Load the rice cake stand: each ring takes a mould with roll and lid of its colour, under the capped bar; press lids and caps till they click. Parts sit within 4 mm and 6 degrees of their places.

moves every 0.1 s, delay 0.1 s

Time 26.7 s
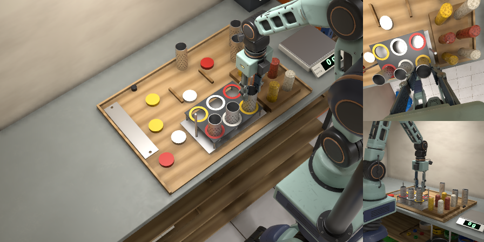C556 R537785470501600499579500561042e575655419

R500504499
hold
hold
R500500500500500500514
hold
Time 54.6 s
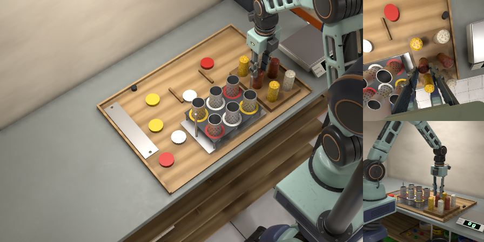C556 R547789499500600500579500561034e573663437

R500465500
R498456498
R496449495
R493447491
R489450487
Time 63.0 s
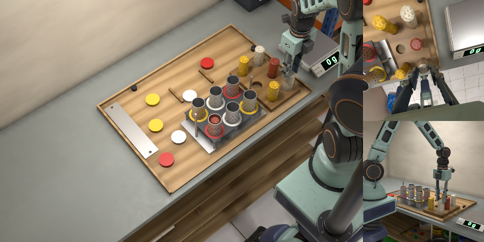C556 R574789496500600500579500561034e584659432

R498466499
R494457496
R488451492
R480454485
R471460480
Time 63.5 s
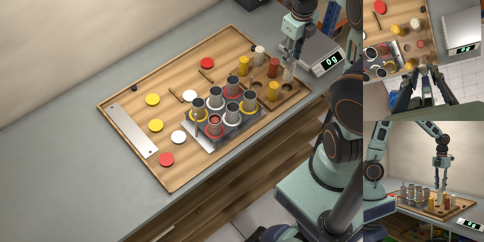C556 R571769494500600500579500561034e585654420

R463471475
R459480472
R457489470
R455495468499500500500
R455500468
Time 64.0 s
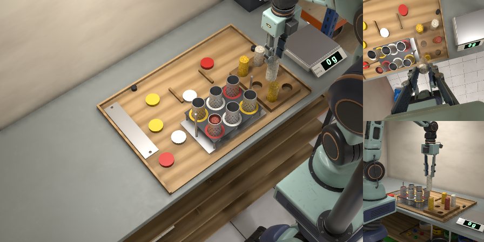C556 R552754480500600500579500561034e585652405

R455502468
R456503469
R457504470
R468506478
R480507486
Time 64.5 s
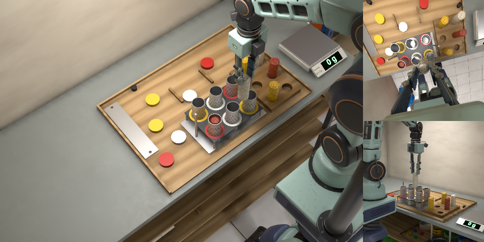C556 R528755462501600500579499561034e583652403

R491504494
hold
R500500500
hold
hold
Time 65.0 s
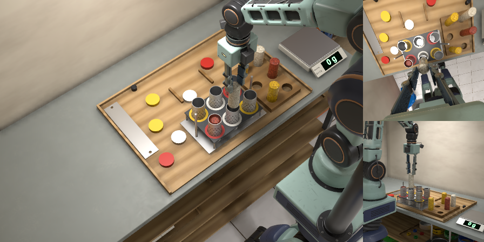C556 R522757458500600499579500561034e582652404

R499502501
R499505501
R499507501
R500508500
R500508500
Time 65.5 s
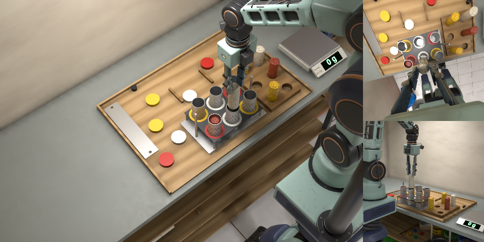C556 R522759458500600499579500561034e581652405

R500510500
R500522500
R500534500
R500540500
R500539500
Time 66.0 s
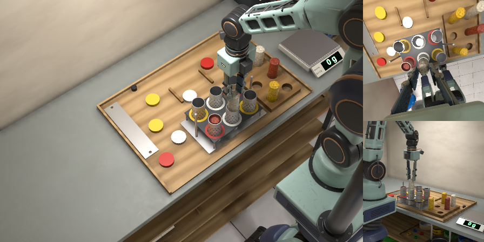C556 R522770458500600499579500561034e578653410

R500528500
R500515500
hold
hold
hold
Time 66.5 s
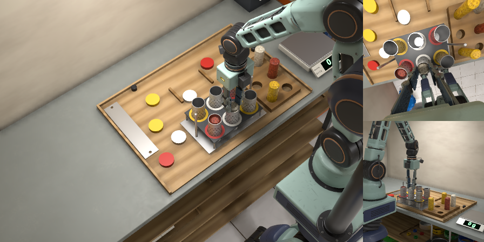C556 R522783458500600499579500561034e573655417

R500500500
R500500500500500500512
hold
hold
hold
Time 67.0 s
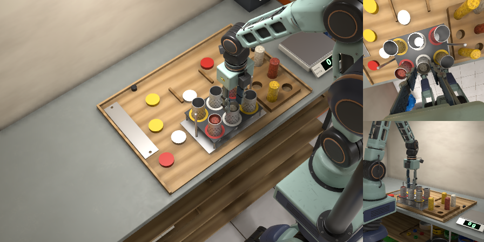C556 R522783458500600499579500561043e573655417

hold
hold
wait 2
R503495502
R508489506500500500503
R520488514
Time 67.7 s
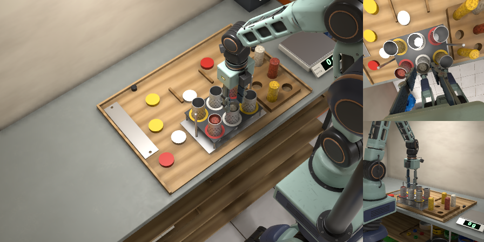C556 R523781459500600499579500561046e574655416

R531492521
R538495525
R541497527
R542499528
R541502528
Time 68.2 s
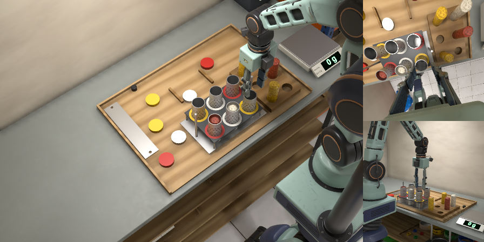C556 R541778472500600499579501561049e580654414

R539506527
R535510524
R525513516
R513513509
R504508503
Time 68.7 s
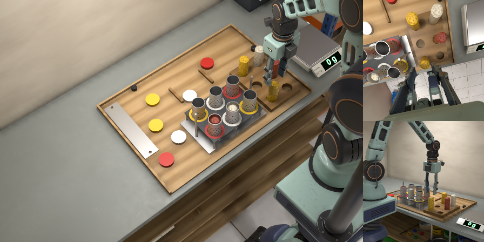C556 R558782484500600499579501561049e582655421

hold
R500500500501500500500
hold
hold
R500504499
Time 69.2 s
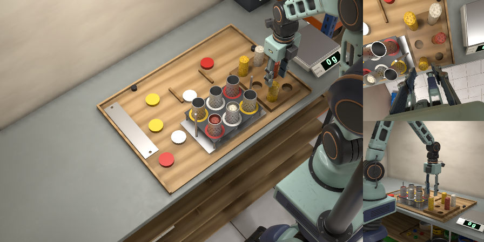C556 R559784485500600500579500561049e582656423

R500509499
R500513499
R500513500
R500510500
R500507500
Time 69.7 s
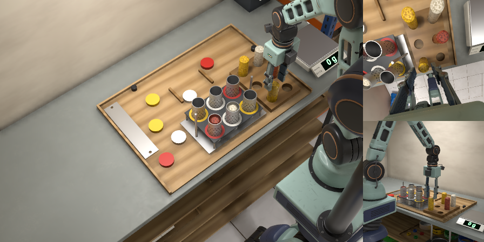C556 R559789485500600500579500561049e581657426

hold
hold
R500500501500500500483
hold
hold
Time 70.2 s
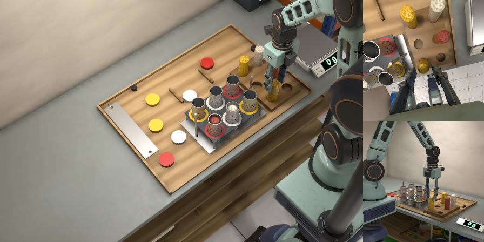C556 R559790485500600500579500561043e581657427

hold
hold
hold
R500492500
R500483500
R500473499
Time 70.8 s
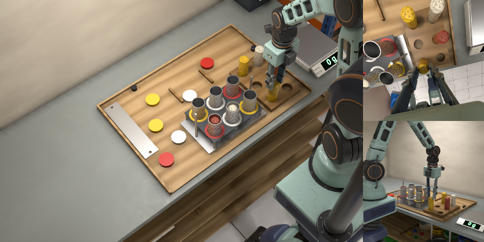C556 R559788485500600500579500561034e581657427

R499466499
R496456497
R491450494
R482452489
R472459483499500499500
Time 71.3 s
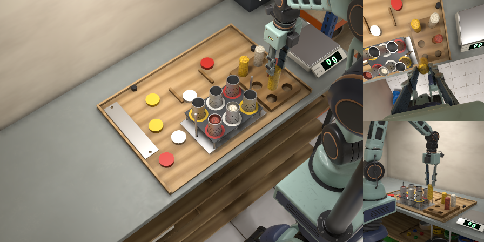C556 R556766483500600500579500561034e584653413

R463474477
R459487475
R467499480
R479505487
R491505494
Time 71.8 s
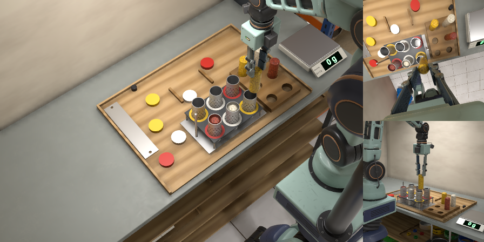C556 R539756472501600500579499561034e584652405

hold
R500500500
hold
hold
R500502501
R499505501
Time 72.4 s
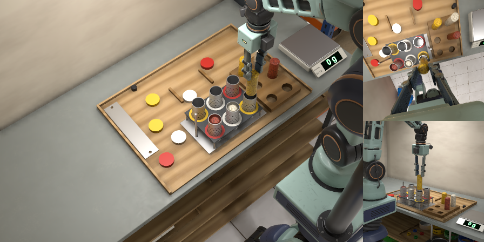C556 R537757470501600499579500561034e583652405

R499507501
R500508500
R500508500
R500510500
R500522500
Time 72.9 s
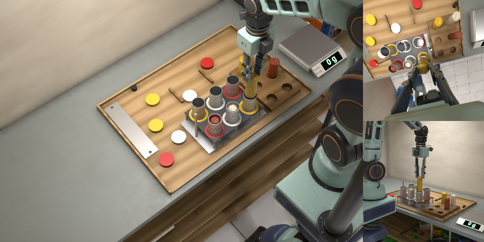C556 R537761470501600499579500561034e583652407

R500534500
R500540500
R500539499
R500528499
R500515500
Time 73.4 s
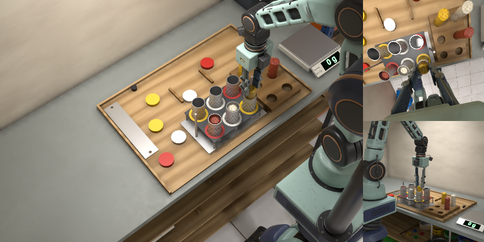C556 R537777470501600499579500561034e578654416

hold
hold
hold
R500500500
R500500500500500500512
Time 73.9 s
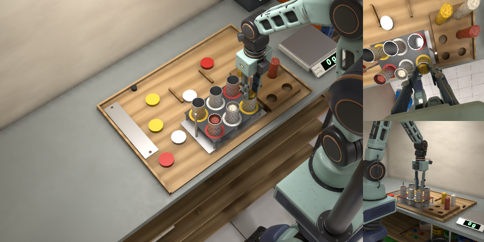C556 R537783470501600499579500561034e577655418

hold
hold
hold
hold
hold
R500492501
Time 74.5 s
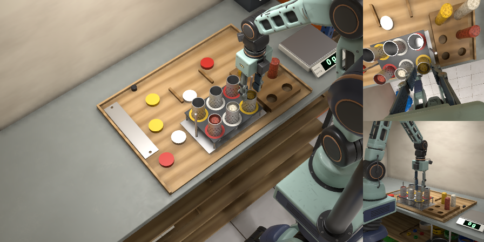C556 R537783470501600499579500561046e577655418

R500483505500500500503
R500479518
R500480532
R501488545e499508526
R501498550
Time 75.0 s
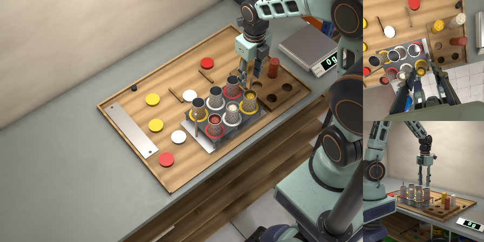C556 R536774480501600499579500561049e578655419

R501505553
R500510552501500500500
R500514549
R500517544502500501500
R500518531
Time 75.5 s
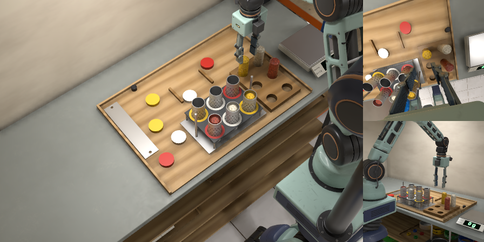C556 R536778508501600499579500561049e574664440

R500516516
R500509505501500500500
R500503501
hold
hold
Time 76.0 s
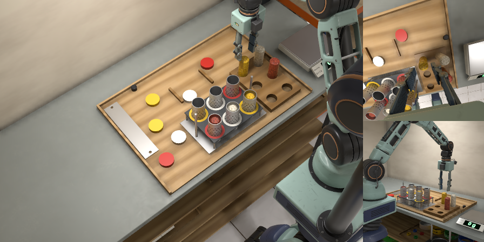C556 R536784514500600500579500561049e573670448

R500505500
R500510499
R500512499
R499512500
R500511500
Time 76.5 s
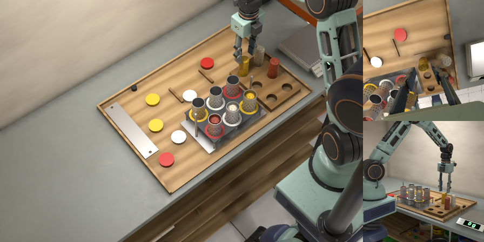C556 R536788514500600500579500561049e572670448

R500508500
R500503500
hold
R500500500500500500483
hold
hold
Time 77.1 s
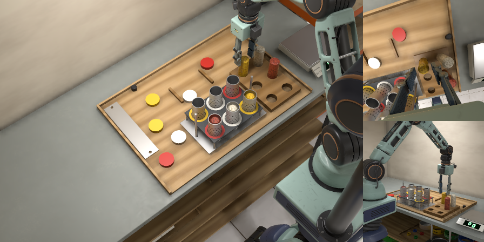C556 R536790514500600500579500561049e572672450

hold
hold
hold
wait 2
R500492500
R500483500
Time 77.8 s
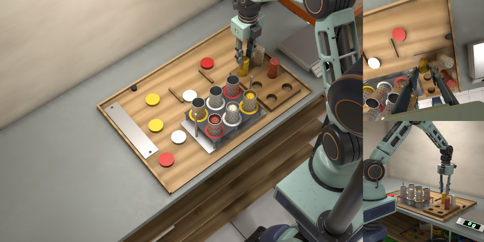C556 R536790514500600500579500561034e572672450

R499472499
R498465497
R493458492
R487453485
R479455476
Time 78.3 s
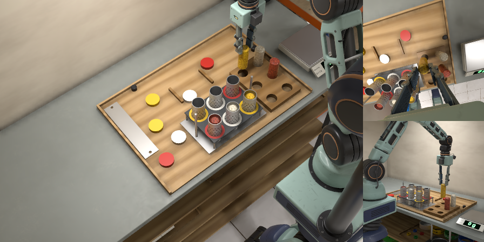C556 R534772512500600500579500561034e573666443

R474463470
R469471464
R467478461
R465484460
R464489459
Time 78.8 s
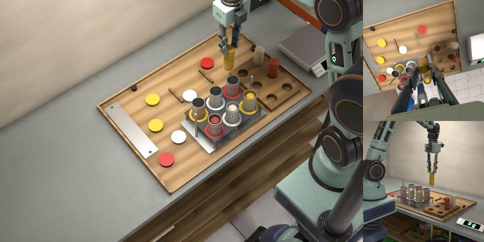C556 R519755493500600500579500561034e572659429

R463492458
R464495458
R464501458499500500500
R467506462
R476512473
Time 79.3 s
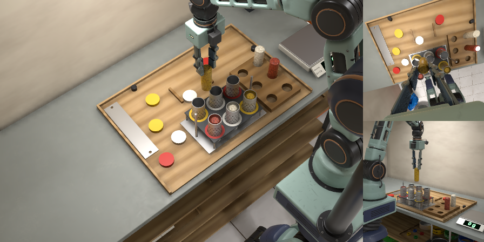C556 R499753469501600500579499561034e568657421

R487515485
R496510495
hold
hold
hold
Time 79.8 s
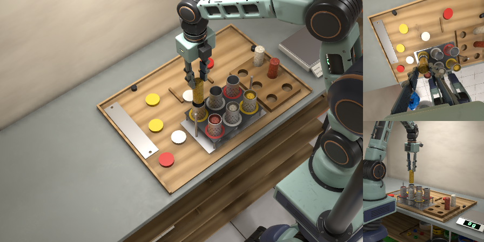C556 R494757463501600499579500561034e565658421

hold
R499503500
R499505500
R500507500
R501507500
R500507500
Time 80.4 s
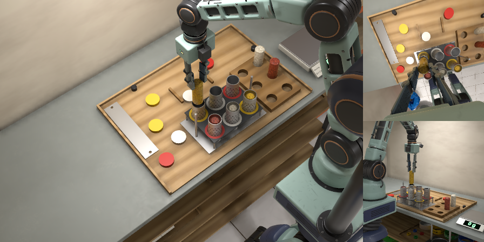C556 R494759463500600499579500561034e565658421

R500510500
R500522500
R500535500
R500541500
R500539500e490510516
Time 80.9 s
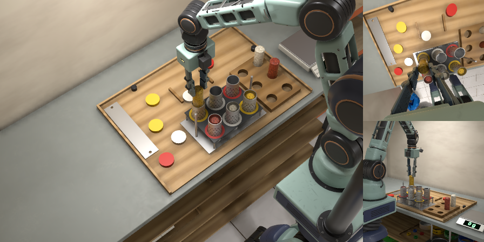C556 R494770463501600499579500561034e562660424

R500528500
R500515500
hold
R500500500
hold
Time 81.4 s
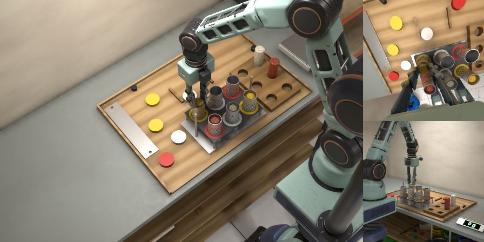C556 R494783463501600499579500561034e558664429

hold
R500500500500500500512
hold
hold
hold
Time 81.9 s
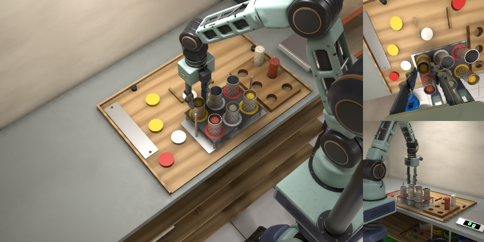C556 R494783463500600499579500561044e558664429

hold
hold
R503493503
R508487508500500500503
R519487519
R529491530
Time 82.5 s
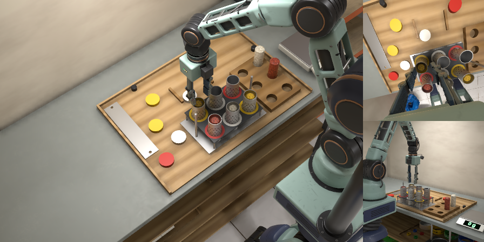C556 R497779466500600500579500561049e560663428

R534495536
R536498538
R536500537
R536501537
R536502538
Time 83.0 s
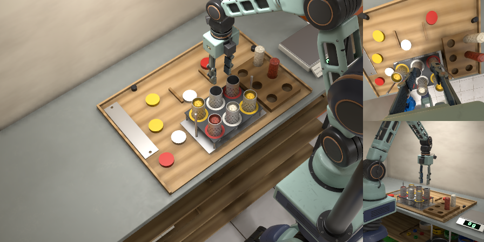C556 R515777486500600499579500561049e568662432

R535503538
R535503537
R536503538501500500500
R536504537
R536505538
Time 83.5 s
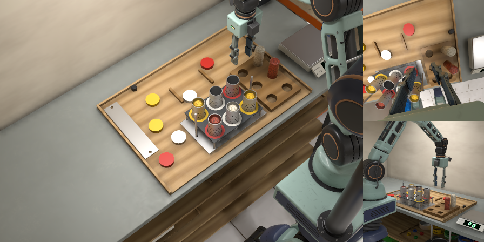C556 R534779507500600499579500561049e573665441

R535506537
R532508534
R524509525
R515509515
R506505506
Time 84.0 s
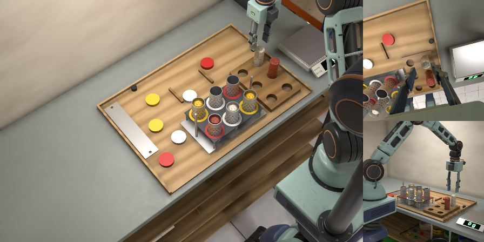C556 R550783525500600499579501561049e578672452

R501502502
hold
hold
R500504499
R500509499
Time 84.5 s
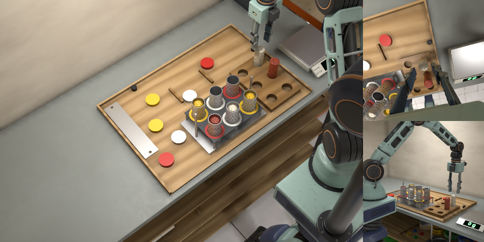C556 R551784526500600500579500561049e579673453

R499513499
R499513500
R500510500
R500507500
hold
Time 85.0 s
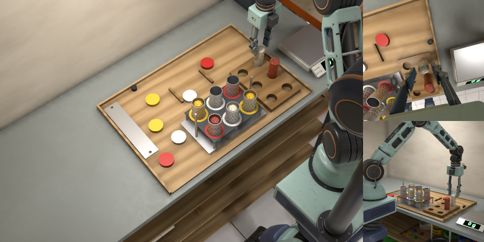C556 R551790526500600500579500561049e578675455

R500501500
R500500500500500500483
hold
hold
hold
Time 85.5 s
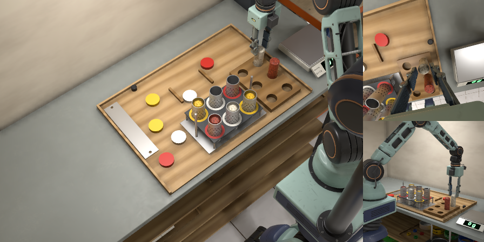C556 R551790526500600500579500561035e578675455

hold
hold
R500493500
R500484500
R499473498
R496466496e505488486
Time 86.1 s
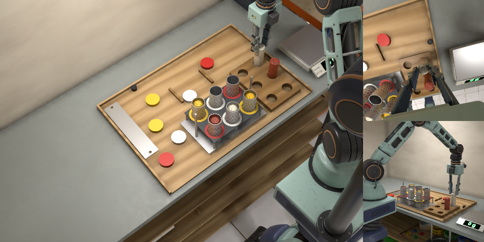C556 R551786525500600500579500561034e578674454

R488461487
R481460478
R473464469
R470471464
R468476462
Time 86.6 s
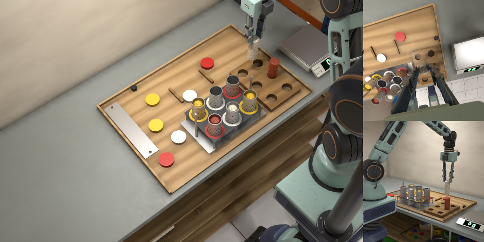C556 R541766514500600500579500561034e578665442

R467477462
R466479462
R467481462
R466483460499500500500
R466486460
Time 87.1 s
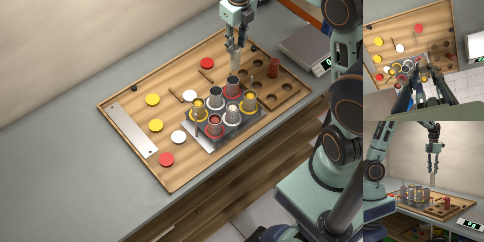C556 R524754493500600500579499561034e575658427

R467495462
R471504467
R481511478
R490515489
R497511497
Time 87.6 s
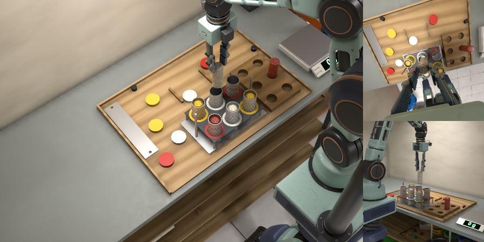C556 R510754476501600500579499561034e572656421

hold
hold
hold
R499502500
R499505499
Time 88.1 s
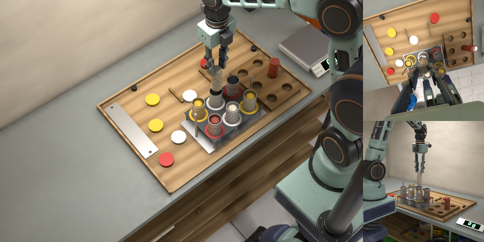C556 R509757475500600500579500561034e572657422

R499507499
R500507500
R500507500
R500510500
R500522500
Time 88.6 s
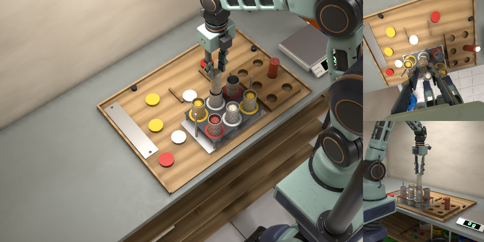C556 R509761475500600499579500561034e571657423

R500535500
R500541500
R500539500
R501528500
R500514500
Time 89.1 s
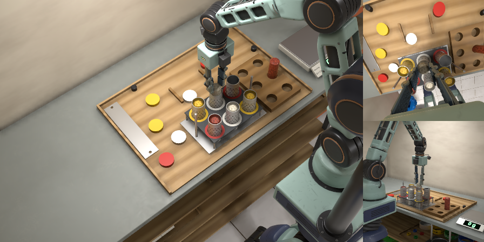C556 R509780475501600499579500561034e567661429

R500505500
hold
hold
hold
R500499500500500500512
hold
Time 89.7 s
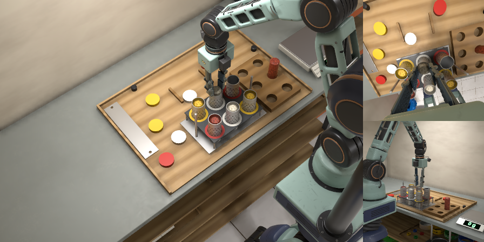C556 R509783475500600499579500561034e565662431

hold
hold
hold
hold
hold
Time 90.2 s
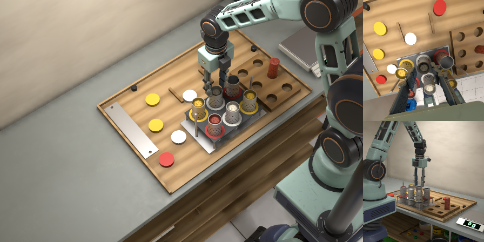C556 R509782475500600500579500561046e565662431

R505494503
R512489507500500500503
R526487516
R538490525
R546492530
